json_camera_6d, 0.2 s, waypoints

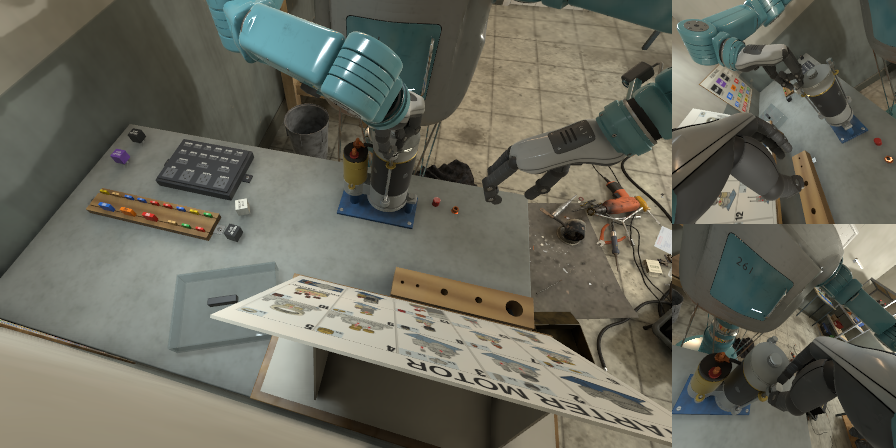R 99 -130 560, 5 51 86, 70 -63 33, 5, tips 15 33 124, 15 62 125, 6 43 75. L 266 -47 493, 4 52 85, 100 0 -4, 36, tips 15 -21 124, 24 -72 125, 6 -72 125. Base. Camera 668, -4 -52 -85
{"right": {"position": [0.099, -0.130, 0.560], "rotation": [-0.712, -0.587, 0.387, 0.701, -0.630, 0.334], "gripper": 0.005, "thumb": [0.015, 0.033, 0.124], "index": [0.015, 0.062, 0.125], "middle": [0.006, 0.043, 0.075]}, "left": {"position": [0.266, -0.047, 0.493], "rotation": [0.022, -0.852, 0.522, 0.999, -0.001, -0.044], "gripper": 0.036, "thumb": [0.015, -0.021, 0.124], "index": [0.024, -0.072, 0.125], "middle": [0.006, -0.072, 0.125]}, "base": [0.000, 0.000, 0.000]}

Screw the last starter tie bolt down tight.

{"right": {"position": [0.098, -0.129, 0.560], "rotation": [-0.319, -0.804, 0.501, 0.946, -0.298, 0.124], "gripper": 0.000, "thumb": [0.015, 0.036, 0.124], "index": [0.016, 0.057, 0.125], "middle": [0.006, 0.043, 0.075]}, "left": {"position": [0.266, -0.047, 0.494], "rotation": [0.017, -0.853, 0.522, 0.999, -0.005, -0.039], "gripper": 0.036, "thumb": [0.016, -0.021, 0.124], "index": [0.023, -0.072, 0.125], "middle": [0.006, -0.072, 0.125]}, "base": [-0.001, 0.000, 0.000]}
